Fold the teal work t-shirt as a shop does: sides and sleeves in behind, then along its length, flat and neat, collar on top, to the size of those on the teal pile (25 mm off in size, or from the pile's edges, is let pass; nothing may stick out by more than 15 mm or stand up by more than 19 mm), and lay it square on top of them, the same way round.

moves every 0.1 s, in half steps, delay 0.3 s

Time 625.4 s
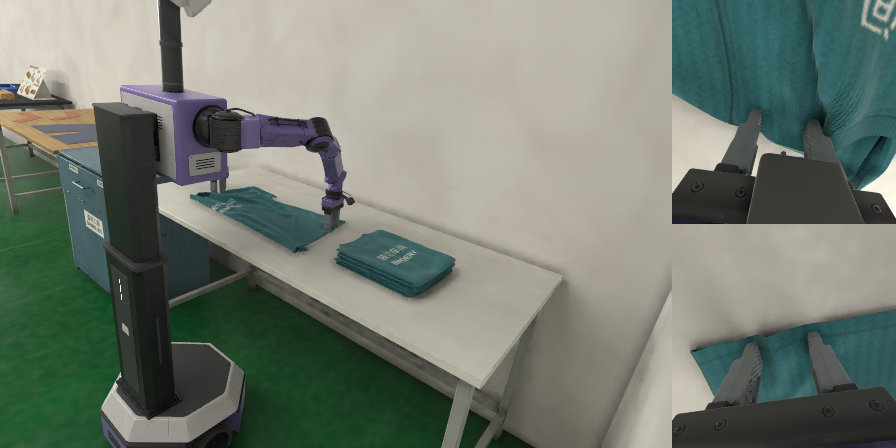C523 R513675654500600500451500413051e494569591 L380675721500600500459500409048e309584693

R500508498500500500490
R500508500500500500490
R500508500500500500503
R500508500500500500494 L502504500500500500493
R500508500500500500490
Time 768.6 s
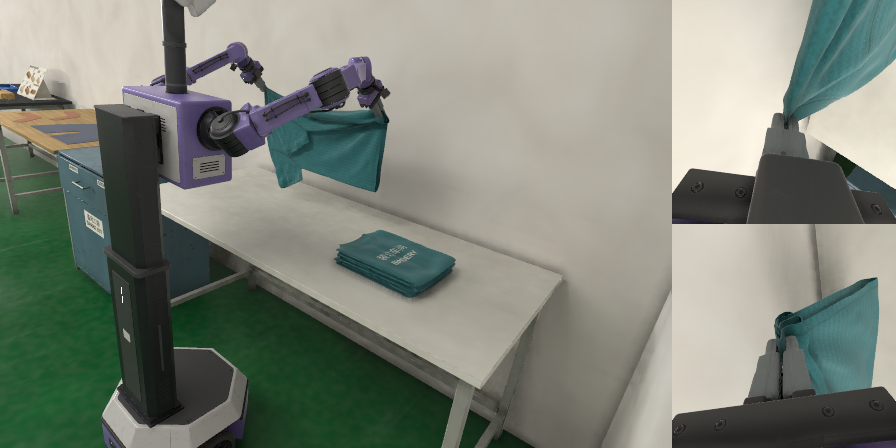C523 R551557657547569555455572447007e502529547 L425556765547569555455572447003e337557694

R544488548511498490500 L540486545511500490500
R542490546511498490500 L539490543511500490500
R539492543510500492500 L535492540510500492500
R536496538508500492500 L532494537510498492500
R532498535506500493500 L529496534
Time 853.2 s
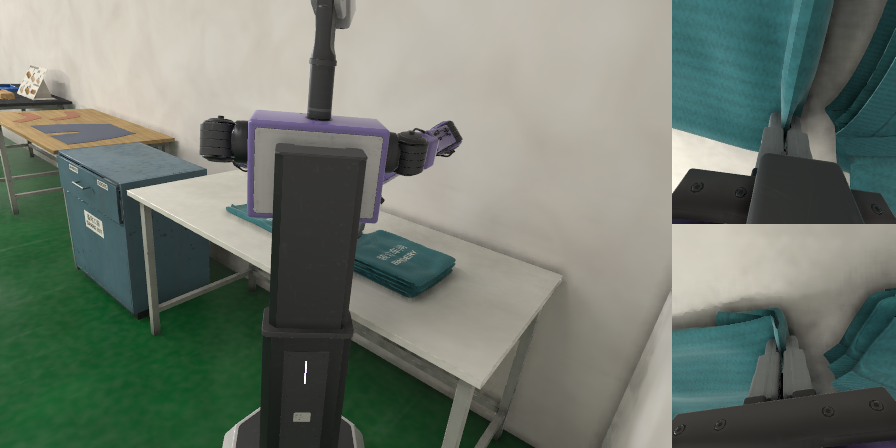C523 R538672636489599509578514439009e596563595 L509672599489599509578514439008e437588589

R500494502498500500500 L500494502499500498500
R500488502497500497504 L500488502499500498504
R498478501 L498478501497500495500
R497466503497500495505 L497466503497500495505
R493450502495500495500 L495452503495500495500e474476506
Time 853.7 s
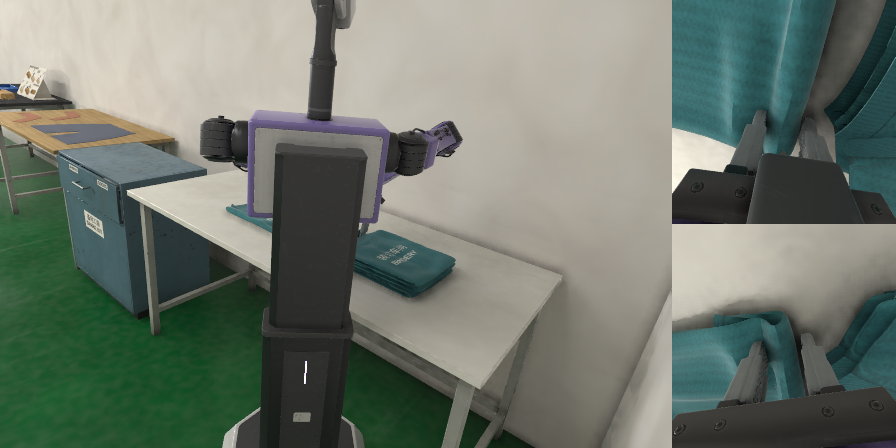C523 R539672636490599508578513439042e596562595 L509672599489599508578514439042e436587590

R490438506495500495506e499470498 L490440506495502495506e469470507
R476434514495500495500e488472505 L478436515e457468506
R461438525495500495504 L462438528497500497504e448466503
R437452544497500495500 L439450544497500497500e435472498
R422468557497502495500 L421468559495500497500e422482491
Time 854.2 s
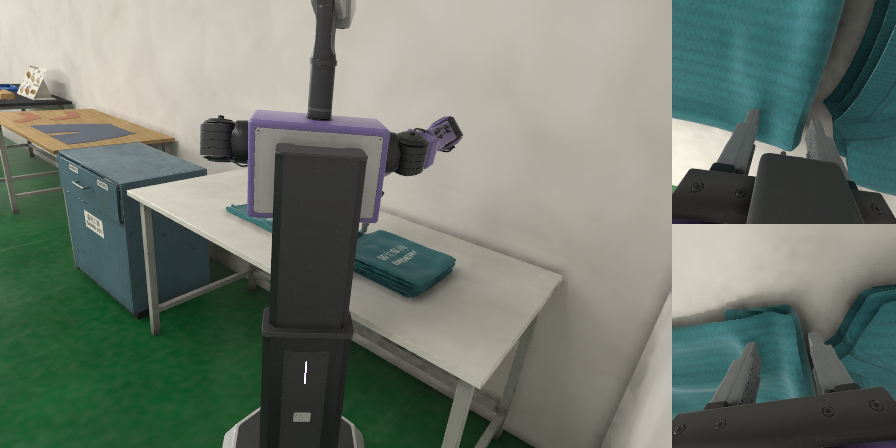C523 R538663637493600505578509438053e596557595 L508663600493600506578509438053e431582591

R407484567497502495500 L406484569495500495500e416492483
R397498571495502495500 L397498573495500495500e415500477
R395508574497500495500 L396508577497500495500e424504475
R397518573497500495500 L398518575497502497500e433510473
R406526569497500495500 L406526569497502497500e447516474
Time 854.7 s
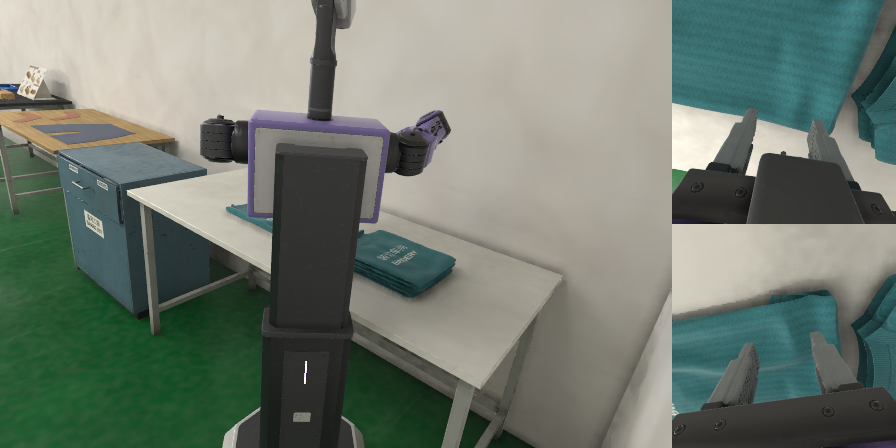C523 R524656647497600503578504438057e580557602 L494655610496600503578505438057e416579589

R416532561 L416530561497500497500
R434536549 L432536549499500498500
R451538537 L449538537
R474528522 L472528522
L487514509500500500500
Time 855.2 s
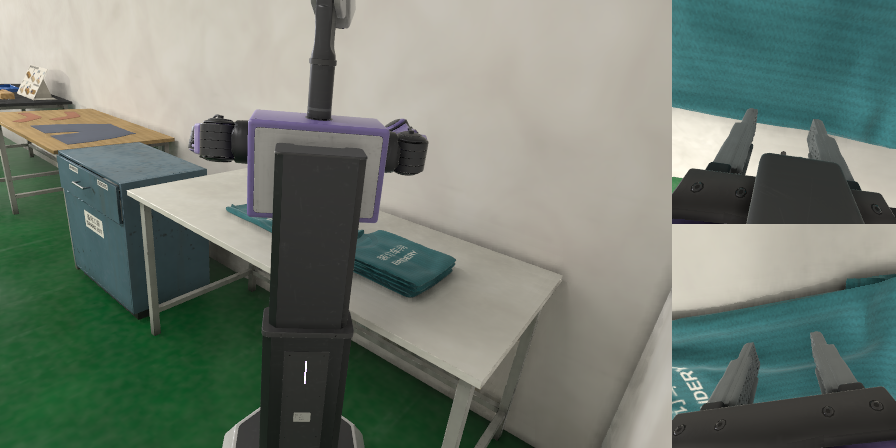C523 R504660661500600499578499437057e553570606 L475659625499600500578501437057e405582584

L497504503
hold
hold
hold
R500508500 L500508500
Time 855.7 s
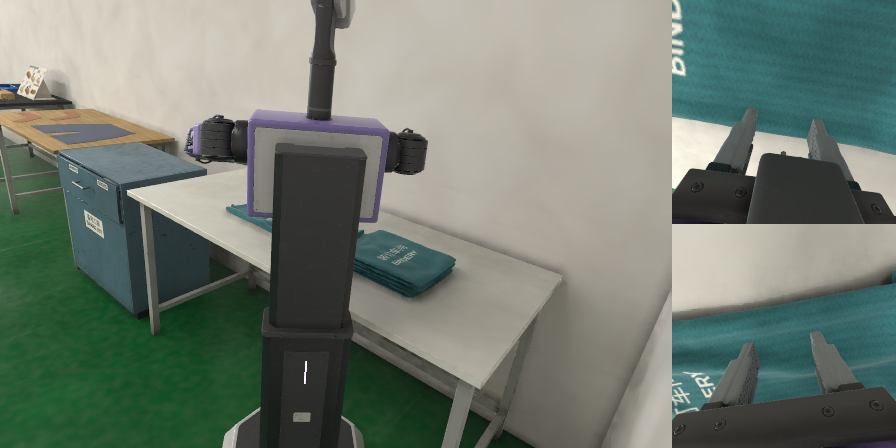C523 R499664665500600500578500437057e546576604 L470664629500600500578500437057e404583583

R500516500 L500516500
R500528500 L500526500
R500532500 L500532500e505522495
R498538500 L498536500
R498536500 L498536500
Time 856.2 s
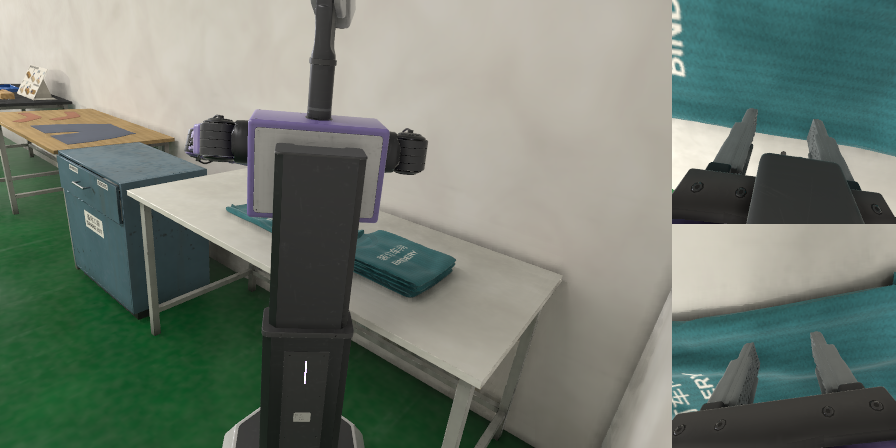C523 R499666665500600500578500438057e545577604 L470665629499600500578501437057e405584583

R498534500 L498532500
R500526500 L499528498
R500518500
L500508500
hold
